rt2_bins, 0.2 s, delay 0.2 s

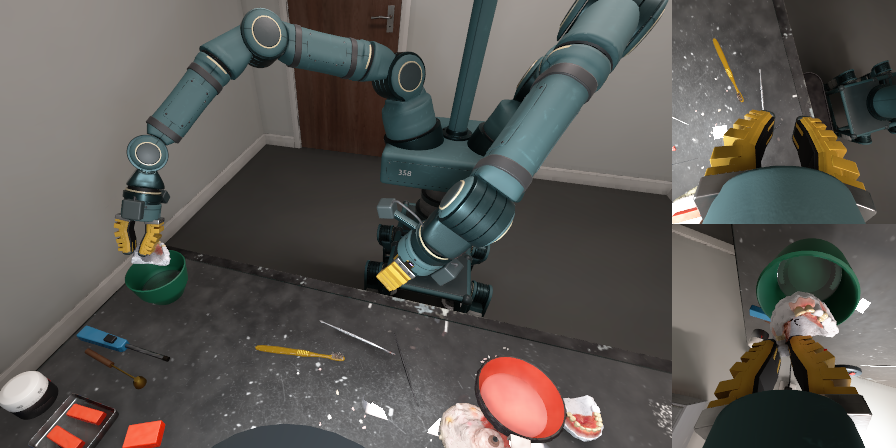R 648 -601 151, 56 -4 -83, -36 89 -29, 7. L 598 -79 190, -18 -45 -87, -92 39 -1, 23. Camera 993 -53 618, -73 -24 -64, -30 95 -2

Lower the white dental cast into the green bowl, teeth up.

0 129 128 107 129 128 128 250 128 128 128 128 128 128 194
